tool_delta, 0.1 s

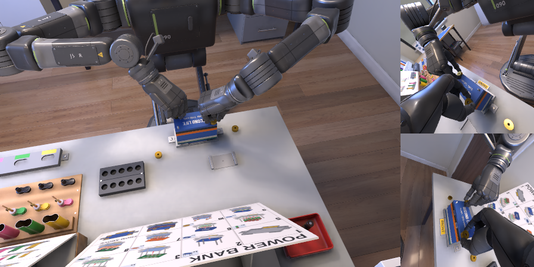R -91 567 476, 0 100 0, 87 0 -49, 6, tips 14 33 124, 15 63 125, 7 45 63, -10 43 56, -22 42 51. L 20 568 455, 0 100 0, 98 0 -21, 4, tips 19 -34 124, 17 -60 125, 7 -45 62, -10 -43 56, -22 -42 51. Base. Camera 669, -3 82 58, 100 3 0

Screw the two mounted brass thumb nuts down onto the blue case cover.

R499500501500500500494t504520493i503481493m500500500r500500500l501500500 L499501500500500513496t497480492i502518493m500500500r500500500l501501500 B500500500
